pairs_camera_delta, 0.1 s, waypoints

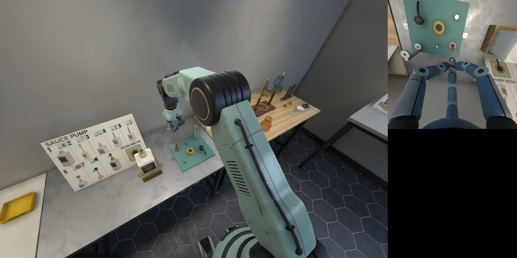R -108 -6 778, 0 67 74, -99 11 -9, 13, tips 0 -14 146, 12 7 147, -13 7 146. Base. Camera 795, 0 -67 -74

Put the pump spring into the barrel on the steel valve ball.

position x=-52 y=+7 z=-62 rotation rx=+0.2 ry=+0.3 rz=-0.1 grip=-13 thumb thumb_x=+0 thumb_y=+6 thumb_z=-3 index index_x=-8 index_y=-5 index_z=-4 middle middle_x=+7 middle_y=-3 middle_z=-3 | base forward=+0 left=+0 turn_left=+0.0
